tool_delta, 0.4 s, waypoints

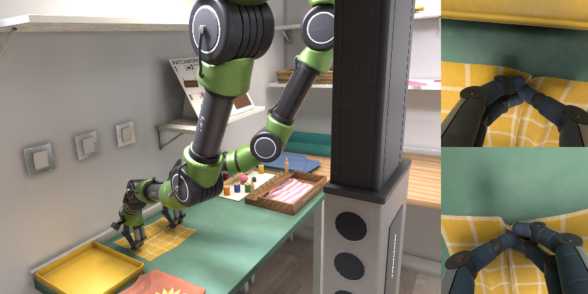R -223 655 1244, 1 100 0, 80 -1 -60, 0, tips 0 -6 141, 12 6 141, -12 0 145. L -336 657 1094, 1 100 -1, -80 2 59, 0, tips 0 12 140, 12 4 142, -12 5 142. Base. Camera 670, -2 28 96, 100 6 0

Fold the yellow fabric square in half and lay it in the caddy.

R501501504500500500500t500526483i500485493m500473483 L500500504500500500500t500475486i500521487m500520487 B500500500
